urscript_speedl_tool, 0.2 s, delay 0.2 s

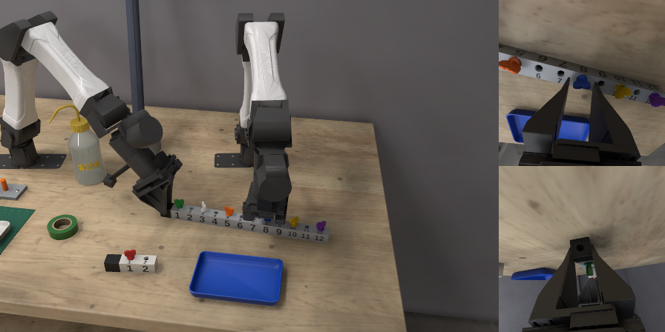R -185 690 833, 60 79 -14, 22 0 98, 25. L 49 666 782, 0 100 -1, 99 0 -15, 32. Camera 710, 1 57 82, 100 -1 0

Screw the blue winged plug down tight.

speedl(in_tool([0.000, 0.000, 0.000, 0.00, 0.00, 0.00]), a=5) # right
rq_move(206) # right
speedl(in_tool([0.004, 0.007, 0.000, 0.00, 0.01, -2.24]), a=5) # left
rq_move(145) # left
